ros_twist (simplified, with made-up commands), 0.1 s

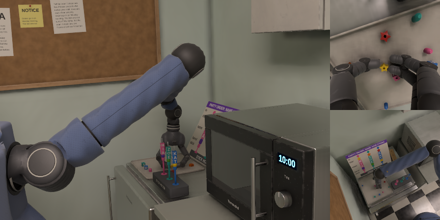R 688 -607 6, -1 6 -100, -1 100 6, 18, tips 0 -21 158, 15 19 160, -15 20 160. Base. Camera -1040 -617 597, 98 2 -18, 1 -100 -5

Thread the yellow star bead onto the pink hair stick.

twist: {linear: {x: 0.003, y: -0.004, z: 0.013}, angular: {x: 0.00, y: 0.00, z: 0.00}}
gripper: {position: 0.016}
thumb: {thumb_x: 0.000, thumb_y: 0.020, thumb_z: 0.004}
index: {index_x: 0.000, index_y: -0.015, index_z: -0.003}
middle: {middle_x: 0.000, middle_y: -0.020, middle_z: 0.001}
cmd_vel: {linear: {x: 0.000, y: 0.000}, angular: {z: 0.00}}
